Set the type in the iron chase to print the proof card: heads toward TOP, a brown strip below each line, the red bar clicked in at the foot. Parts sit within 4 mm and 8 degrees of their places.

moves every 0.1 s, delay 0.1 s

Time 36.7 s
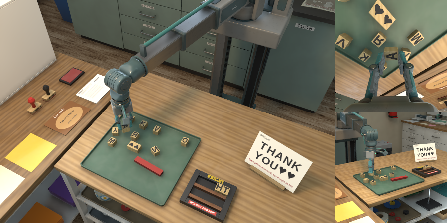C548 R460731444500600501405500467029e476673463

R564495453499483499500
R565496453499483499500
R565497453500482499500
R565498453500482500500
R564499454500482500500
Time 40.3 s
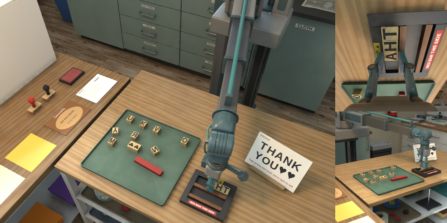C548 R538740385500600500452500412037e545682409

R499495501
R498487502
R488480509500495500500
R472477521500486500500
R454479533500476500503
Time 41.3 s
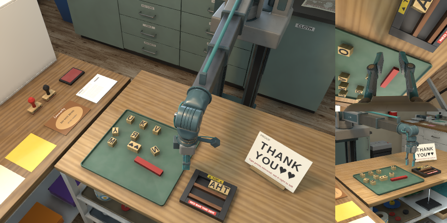C548 R513731404500600500500500400034e525673425

R438504544500461501508
R444507539500465501500
R455509532501472501500
R468510523501481500500
R481508514
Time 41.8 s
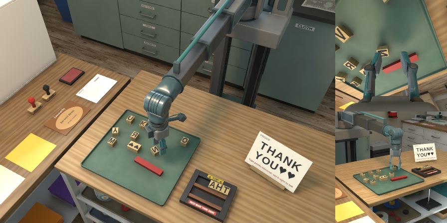C548 R490733421500600500548500412042e504675442

R491505507500496500500
hold
hold
hold
hold
R500507499
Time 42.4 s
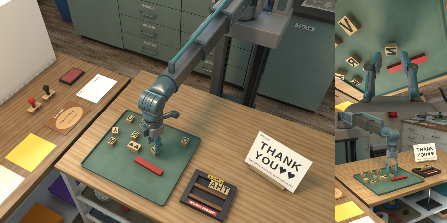C548 R486735424500600500553500415042e499677445

R500513499500499500500
R500517499
R500516500500499500480
R500511500
hold
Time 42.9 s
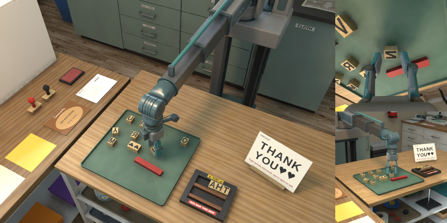C548 R486740423500600500554500416042e499681444

hold
hold
hold
R500498500
R500491500500500500492
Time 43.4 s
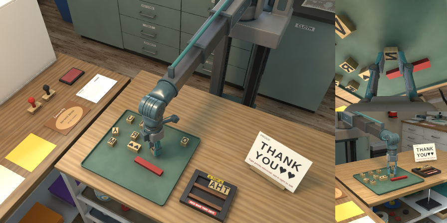C548 R486741423500600500554500416029e499682444

R503482498500501500500
R515474489500506500500
R530471478500512500500
R546475466500522500500
R555481459500531500500
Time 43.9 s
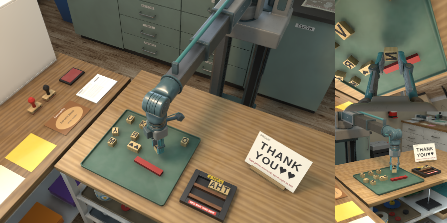C548 R492733419500600500547500412029e503676442

R559489456500539500500
R560494456500543500500
R560498456500545500500
R559501457500545500500
R553505461500541500500
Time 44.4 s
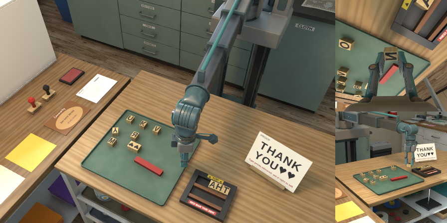C548 R516729401500600500493500400029e523671426

R546508466500535500500
R534511475499525500500
R522511484499516499500
R512508492
hold
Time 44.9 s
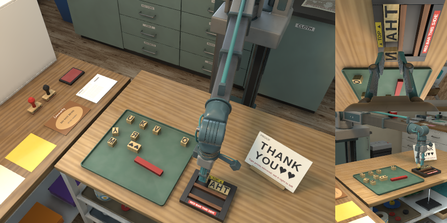C548 R531732389500600500454500411029e539674413

R501502499500501500500
hold
hold
R500500500
R500501500
R500503500
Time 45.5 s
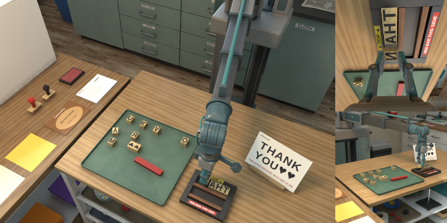C548 R532733388500600500452500412029e539675412

R500506500
R500509500
R501511500
R501511499
R502511499
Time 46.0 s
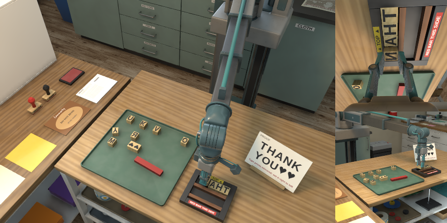C548 R532736388500600500452500412029e539678412

R502510499
R502510499
R501508499
hold
R500503500
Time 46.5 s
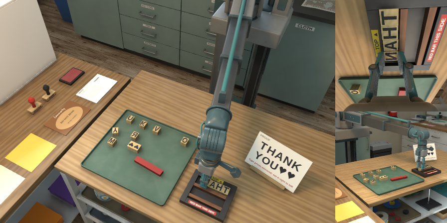C548 R533740388500600500452500412029e540681412

hold
hold
hold
R501500500500500500510
R501500500500500500505
hold
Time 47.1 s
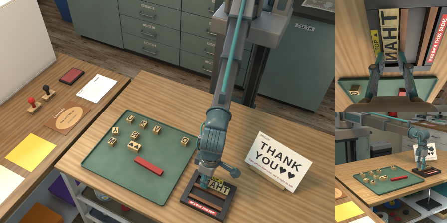C548 R533741388500600500452500412030e540682412

R500500500
R499499500
R498492502
R495485505
R484480518
